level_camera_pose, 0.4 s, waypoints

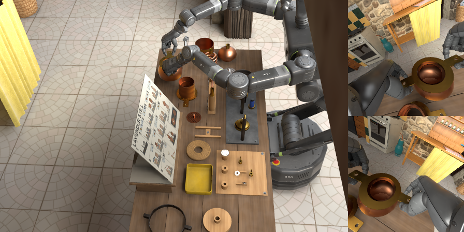R -109 1499 1782, -2 97 -26, -100 -4 -4, 13, tips 15 27 124, 15 65 125, 7 45 63, -10 43 56, -22 42 51. L -103 1498 1629, -4 96 26, 100 4 4, 13, tips 15 -28 125, 15 -66 125, 7 -45 63, -10 -43 56, -22 -42 51. Base. Camera 1636, -4 75 66, 100 5 0
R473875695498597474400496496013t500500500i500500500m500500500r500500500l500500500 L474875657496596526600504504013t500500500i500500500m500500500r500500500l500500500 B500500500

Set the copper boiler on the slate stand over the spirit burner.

R475859691498597474400497495000t501515495i502484495 L477859653495597526600504505000t502483495i503516495r500501501l501500501
